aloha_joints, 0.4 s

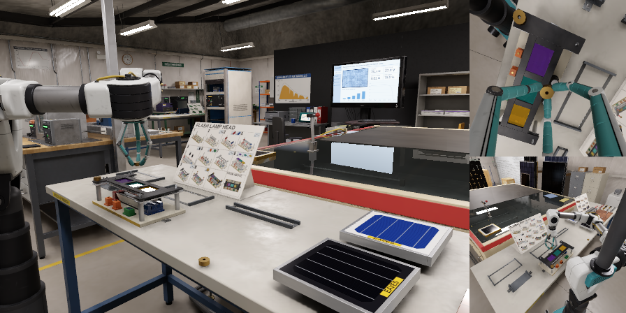R joints 89 24 -79 105 -89 100 -117, 418 16 153, -1 1 -100, 95 30 0, 20, tips 0 -18 199, 14 8 199, -14 8 199. Torso joints 377. Base. Camera 355 -1173 374, 34 92 -18, 94 -35 -2
[1.560, 0.427, -1.376, 1.832, -1.552, 1.750, -2.045, 0.12, 0.000, -0.018, 0.199, 0.014, 0.008, 0.199, -0.014, 0.008, 0.199, 0.377, 0.000, 0.000, 0.000]

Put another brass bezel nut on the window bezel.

[1.572, 0.200, -1.390, 1.712, -1.565, 1.741, -2.604, 0.03, 0.000, -0.011, 0.197, 0.005, 0.003, 0.196, -0.004, 0.003, 0.196, 0.377, 0.000, 0.000, 0.000]
